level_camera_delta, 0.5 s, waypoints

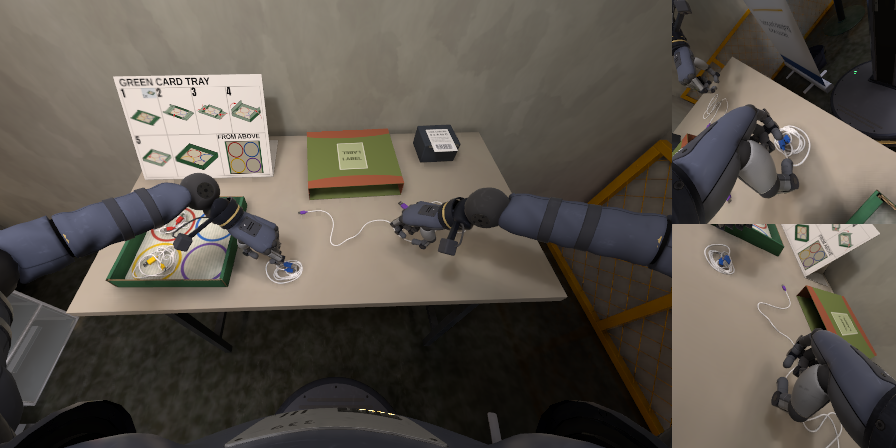R 180 582 368, 0 100 0, -78 0 63, 6, tips 17 32 106, 18 62 108, 7 43 74, -10 40 66, -21 39 59. L -172 600 322, 0 100 0, -95 0 32, 17, tips 17 -24 107, 17 -69 108, 6 -44 74, -10 -40 66, -21 -39 60. Base. Head 0 54. Camera 1460, 0 81 58, 100 0 0

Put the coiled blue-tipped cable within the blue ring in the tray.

R500500500500500500501t500500501i500500500m500500500r500500500l500500500 L506539502500500500507t499505500i499495500m499500500r500500500l501500499 B500500500
